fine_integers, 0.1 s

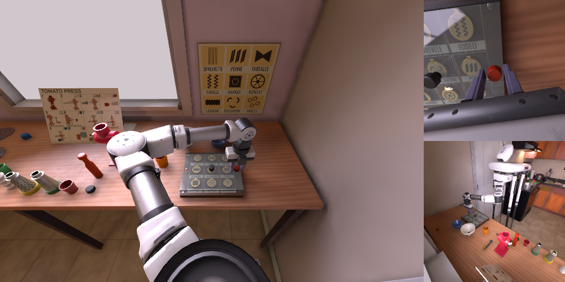R 669 -112 51, -1 1 -100, 14 -99 -1, 34. Base. Head 0 43. Camera 253 0 607, 73 0 -68, 0 -100 0
66914,-11234,5058,-31256,-2149,90,3447,0,0,0,14,7504

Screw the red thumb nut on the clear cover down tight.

66924,-11256,5057,-31254,-2137,78,1247,2,0,0,-13,7486
